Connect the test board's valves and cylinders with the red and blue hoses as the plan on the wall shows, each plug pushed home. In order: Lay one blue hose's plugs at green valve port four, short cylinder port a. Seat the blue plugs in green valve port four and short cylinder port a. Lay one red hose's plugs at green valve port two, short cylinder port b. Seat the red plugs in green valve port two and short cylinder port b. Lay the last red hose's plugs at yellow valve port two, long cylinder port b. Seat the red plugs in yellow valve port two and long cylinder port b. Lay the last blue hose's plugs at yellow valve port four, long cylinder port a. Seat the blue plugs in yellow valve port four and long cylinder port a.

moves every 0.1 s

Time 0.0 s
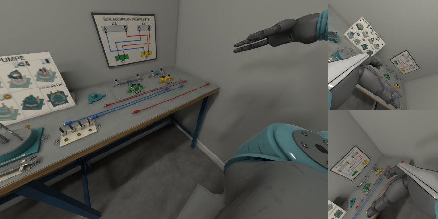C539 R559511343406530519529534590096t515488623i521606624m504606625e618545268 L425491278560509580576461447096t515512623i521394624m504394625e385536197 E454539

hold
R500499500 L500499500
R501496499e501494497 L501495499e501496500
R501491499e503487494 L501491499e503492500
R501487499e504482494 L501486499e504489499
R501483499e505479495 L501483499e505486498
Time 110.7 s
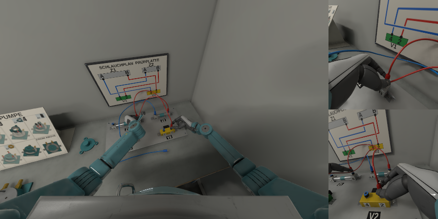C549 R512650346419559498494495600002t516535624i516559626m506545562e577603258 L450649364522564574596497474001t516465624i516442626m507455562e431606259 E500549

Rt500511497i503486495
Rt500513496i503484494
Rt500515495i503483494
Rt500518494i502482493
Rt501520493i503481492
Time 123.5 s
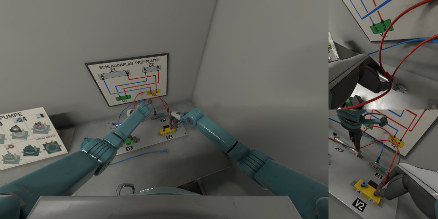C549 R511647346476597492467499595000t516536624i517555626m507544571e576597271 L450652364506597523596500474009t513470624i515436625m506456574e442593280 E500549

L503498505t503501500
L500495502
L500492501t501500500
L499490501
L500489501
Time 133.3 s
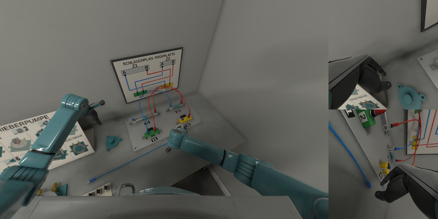C549 R534652330563577506481508598010t515529624i515565625m507544574e572600269 L403631340518597486566477428011t515471624i516435625m506456574e396592259 E500549

hold
hold
hold
hold
L501500500
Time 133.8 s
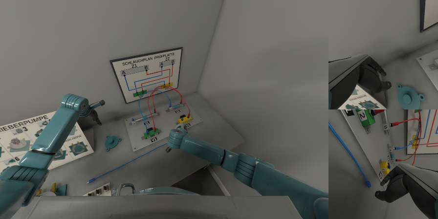C549 R534652330563577506481508598010t515529624i515565625m507544574e571600268 L403631340518597486566477429011t515471624i516435625m506456574e396592258 E500549

hold
hold
hold
R498499499499499499500 L503507489504502502500
R495498499499499498500 L507514476508503503500
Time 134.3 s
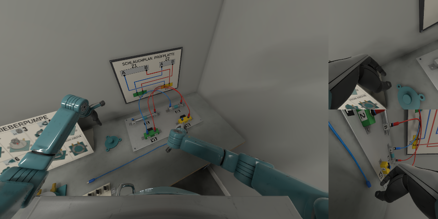C549 R534652330563577506481509598010t515529624i515565625m507544574e571600268 L403632338517598488566480427011t515471624i516435625m506456574e395593255 E500549

R492496497498498497500 L510521465511504504500
R491495497498498496500 L512525459514505506500
R491495498498498496500 L513527456515506506500
R491496498498498496500 L513527454514507506500
R493496498498498497500 L511525452511507508500
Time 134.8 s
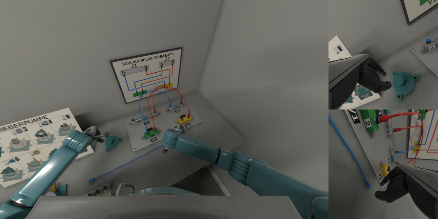C549 R530649329568573505478513597010t515529624i515565625m507544574e566599270 L408643320508599509560502420011t515471624i516435625m506456574e392597224 E500549

R495495499498498498500 L509522450508507510500e505492446
R499494500500499499500 L504516451502506513500
R502494502501499501500 L499510453496505515500
R506495504502500502500 L495503460492504515500
R508495505502500503500 L492497467489503515500
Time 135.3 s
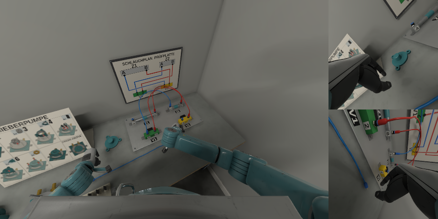C549 R529646330568573507476513596010t515529624i515565625m507544574e567599271 L409651293485598513546518413011t515471624i516435625m506456574e394591202 E500549

R509496504502500503500 L490494473487501514500
R508497504503501504500 L490493477487500514500
R509498504503501504500 L490493478486500513500e495497504
R509499504503501504500 L490493479486500513500
R509501504502501503500 L490495481487500512500
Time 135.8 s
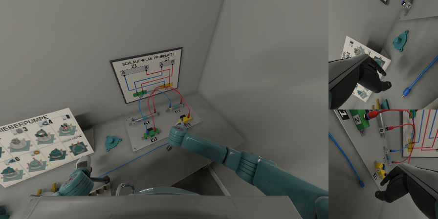C549 R534645332563577510477507597010t515529624i515565625m507544574e573598270 L403648279461591490542508409011t515471624i516435625m506456574e392589201 E500549

R508503504502500503500 L490498482488500511500
R507506504502500503500 L492502485489500510500
R506508503502501503500 L493505487491500508500
R504511502 L496509491494500506500
R503513501501500501500 L497512494496500504500
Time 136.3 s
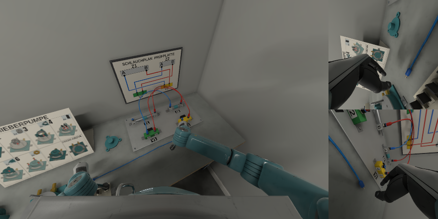C549 R537649334560579512478503597010t515529624i515565625m507544574e576599268 L398649271446581475541499409011t515471624i516435625m506456574e393590202 E500549

R501509500 L499508498
hold
hold
L500500500
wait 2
R500508500500499500500 L506509502500499500500
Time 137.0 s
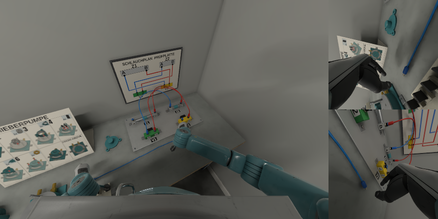C549 R537651334559580513477502597010t515529624i515565625m507544574e577599267 L398651270445579474541498409011t515471624i516435625m506456574e393591202 E500549

R500517500 L511518505500498500500
R499523499500498500500 L512523505
R499524499e496502499 L510524504500499499500
R499522499500499500500 L506523502500499499500
R500519500 L503519501
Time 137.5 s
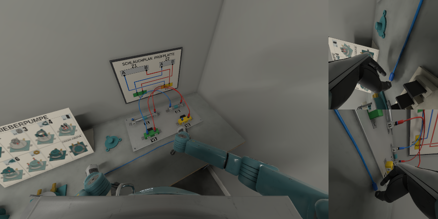C549 R537663334559579514475502597010t515529624i515565625m507544574e574600266 L403663272446579472543498410011t515471624i516435625m506456574e401598205 E500549

R500514500 L501514500e502503504
R500510500 L501509500
R500506500 L500505500
R500503500 L500503500
L500503500
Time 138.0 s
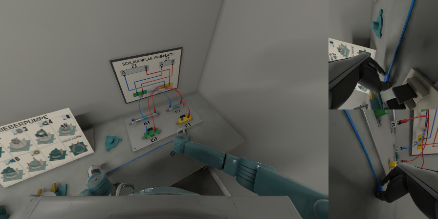C549 R537666334559579514475502597010t515529624i515564625m507544574e572601266 L403666272446580473543498410010t515471624i515436625m506456574e402599207 E500549

Li500500501
Ri500501501
Li500499501
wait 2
Ri500502500
Li500498501
Rt500503500i500497500 Lt500497500i500502500
R500503499t500505500i500496500 L500503498t500495500i500505500
R501502498 Li501506500
Rt500505500i501494500 Lt500495500i501506500
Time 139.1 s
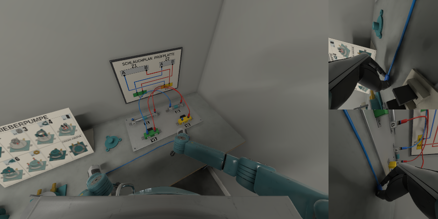C549 R537666334559579514475501597006t515532624i515563626m507544574e572601266 L403666272446580473543499410007t515468624i515437626m506456574e402599207 E500549

R501503498t500504500i501493500 Lt500495500i501508499
Rt500504500i501493500 Lt500495500i501509499
Rt500501500i501495499 Lt500498499i501507498
Rt501507497i502489496m500500499 Lt501491497i502514496m500500498
Rt501514495i503483493m500500497 Lt502484494i504520492m500500497
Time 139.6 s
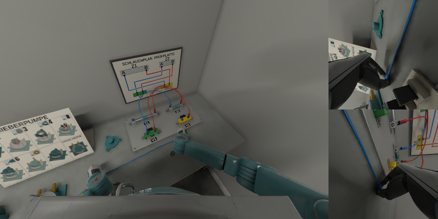C549 R537666334559579515475501597003t515535625i515561627m507544574e572601266 L403666273446580473543499410002t515465625i515439627m506456574e402599207 E500549

R501501498t502518493i504479492 L501502497t502482493i504522491
R498490497m500500497 L503491499499499498500t502482493i504523491m500500497
R495475497501502502500m500500497 L505477503499499496500m500500497
R493461499505505505500t501512496i501486495m500500497 L505463512500499492500t502484495i503518494m500500497
R493454499508507508500t501510497i500488496m500500497 L506457518501498488500t502486495i503516494m500500497
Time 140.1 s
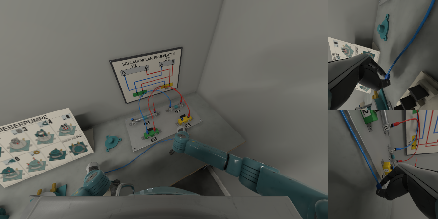C549 R536659333557581514477499597000t515536624i517559626m507544570e575601265 L405660273450582472544496410001t515464624i516442626m506456570e400598206 E500549

R492455500510509510500t502512496i501486495m500500497e507498501 L505458521501497485500t502483494i503518493m500500497e489497512
R493459501511510511500t502515495i502485494m500500497 L504464522500496483500t502481493i503519492m500500497e491499515
R494464502511510511500t502517494i503483493m500500497 L503469523500496482500t502480493i503520492m500500497e494501516
R495468502511510511500t502518493i503481492m500500497 L503473522501497482500m500500497
R495471502511510511500t502516494i503484494m500500497 L502476521501497483500t502486496i503514495m500500497
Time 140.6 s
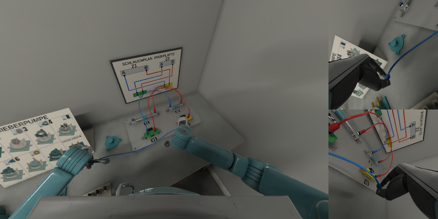C549 R532637333544587522495478597001t515535624i516558626m507544565e577600265 L408640285478593471546484413001t515465624i516442626m507456565e396597213 E500549

R495472502511510511500t502510497i502490497m500501498 L502478521501496483500t502491497i502510497
R496474502511510511500t501508498i501492498m500501498 L502480522501496482500m500499498
R496476502511511511500 L502481522501497482500t501490497
R497479503511511512500i501491497 L503483523502497483500
R497481504511510512500 L503485523503497484500
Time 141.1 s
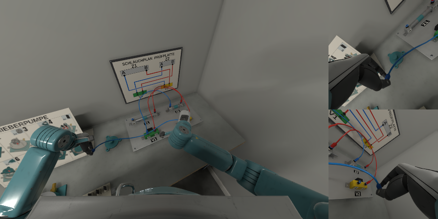C549 R529622335529589534523459588002t515535624i516559626m507545562e573602263 L411628298514595473544470415002t515465624i516442626m507455562e397600224 E500549

R498483505510509512500 L505486524504497484500
R498486506509509513500e494501500 L506488525504497485500
R499489507509510514500e494501500 L507491526505497486500
R499491509509510514500 L508493527506497486500
R500495509509509514500 L510495528507497487500
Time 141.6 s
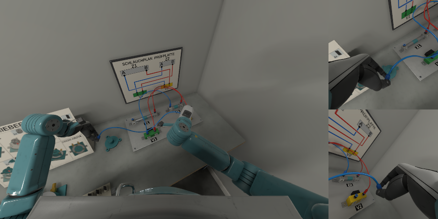C549 R527615339514588546549453574002t515535624i516559626m507545562e569603262 L415622312541589482539465415002t515465624i516442626m507455562e401602234 E500549

R501498510508508515500 L511497529508497488500
R503501512507507516500 L512499530509497489500
R503505513507507516500 L514501530510496490500
R504509513507507516500 L515505531511496491500
R504513514506506517500 L516508532512496492500t502488496i502512496
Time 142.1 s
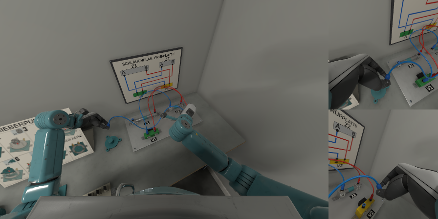C549 R527615345498583556569461561002t515535624i516559626m507545562e567605259 L422621327558582497538470412002t515465624i516442626m507455562e409605241 E500549

R505516516505505517500e502502496 L518509533513496493500t502486495i502514495
R506519517505505517500e502501497 L519511534513496494500t502484495i502516494
R506521517505505518500e501502496 L519514534513496495500t502483494i502518493
R506523517505505518500e499502496 L519516534513496495500t502481494i503519493e512502506
R505525516505505517500t502511497i501490497e498502497 L519518532513496495500t503480493i504520492e505500505
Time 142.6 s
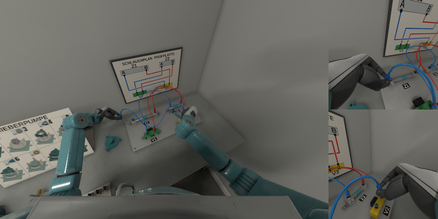C549 R530625355478573565584481550002t515535624i516559626m507545562e567606257 L432627346567572519541486410002t515465624i516442626m507455562e419608245 E500549

R504526515505504515500t503513496i502488496 L517520530512496495500e502499507
R504527512504504513500t502515495i502486495 L514522525510497496500e505499508
R504527510503503510500t503516494i503484494 L511523519508497497500e506499508
R502523506501502506500t502514495i502486495 L507521512506498498500e502499506
R501517502500501503500t501508497i501491497 L503517506503499499500e499499504
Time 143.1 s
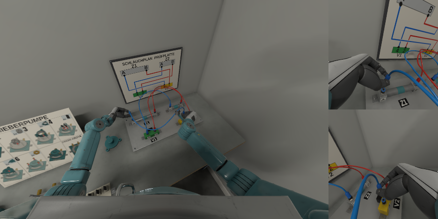C549 R531640362467561572590499543001t516536624i516559626m507545562e565606257 L441638361571561536545500411000t514464624i520442626m507455562e421607249 E500549

R500509500 L500510502t505484494i498518493
R500503500 Lt505489497i497512496
R500501500500500500500i501492497 Lt505491497i498510496
Li501510497
Lt502490497
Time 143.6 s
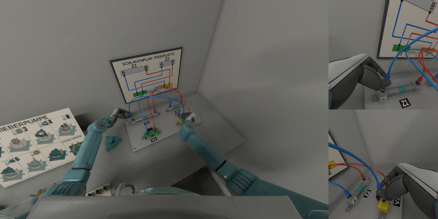C549 R531642362466561572591500542002t516535624i516559626m507545562e564606257 L441641361571561536545500411002t517465624i516441626m507455562e421607250 E500549

hold
hold
hold
hold
Lt500491497
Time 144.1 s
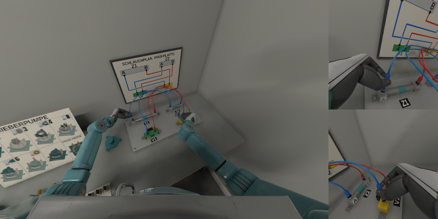C549 R531642362466561572591500542002t516535624i516559626m507545562e564606257 L441641361571561536545500411002t518465624i515441626m507455562e421607250 E500549

hold
hold
hold
Lt499491497i502511496
hold
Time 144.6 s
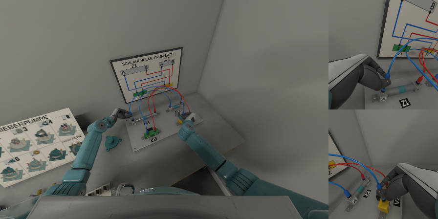C549 R531642362466561572591500542002t516535624i516559626m507545562e564606257 L441641361571561536545500411002t518465624i516441626m507455562e421607250 E500549

hold
hold
hold
hold
hold
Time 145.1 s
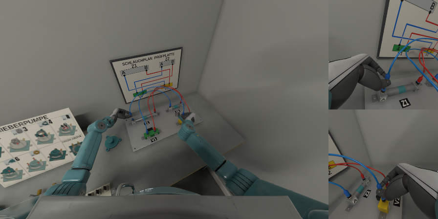C549 R531642362466561572591500542002t516535624i516559626m507545562e564606257 L441641361571561536545500411002t517465624i516442626m507455562e421607250 E500549

hold
hold
hold
hold
R501504500501500501500 L500504500502501500500t499490497
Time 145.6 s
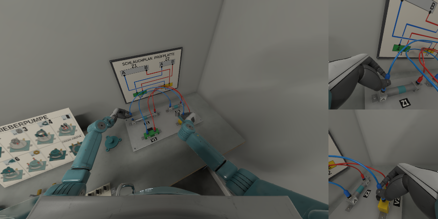C549 R531642362466561572591500542002t516535624i516559626m507545562e564606257 L441641361571561536545501411002t517465624i516442626m507455562e421607250 E500549

R501508500502500501500 L500509500504502500500
R501510500 L500511500505502500500
R500510499501500500500 L500511501505502501500
R500509499 L499509501
R500508500 L500508500501500500500
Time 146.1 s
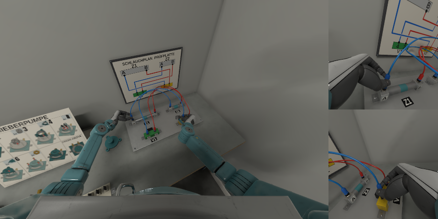C549 R532647362466559573591500542002t516535624i516559626m507545562e564607256 L441646362571559538543507410002t516465624i516442626m507455562e419606251 E500549

R500506500 L500506500
R500504500 L500505500
R500504500 L500504500
R500504500 L500505499
R500503500 L501504500
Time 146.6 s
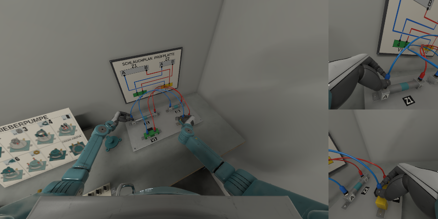C549 R532649362466559573591500542002t516535624i516559626m507545562e563607257 L441648362572558539543507410002t516465624i516442626m507455562e419606251 E500549

R500503500 L501504500t500489497i502511497
Lt500487496i502513496
R500502500500500500500 L500504499t500485495i502515495
Rt501511497i502489497 Lt499484495i502517494
Rt501512496i502488496 Lt500482494i503518493
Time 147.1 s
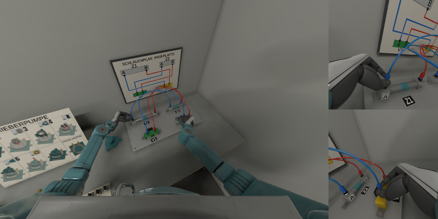C549 R532650362466559574591500542002t516535624i516559626m507545562e562607257 L440649362572558539543508410002t516465624i516442626m507455562e419606252 E500549

Rt501514496i502486496 Lt500480493i503520492
Rt501515495i502484494
Rt501517494i503482493 Lt500481493i504520492
Rt501518494i503481493
hold
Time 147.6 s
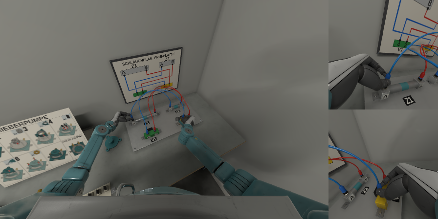C549 R532650362466559574591500542001t516536624i516559626m507545562e562607257 L441649362572558539543507410001t516465624i519442626m507455562e419606252 E500549

hold
hold
hold
hold
hold
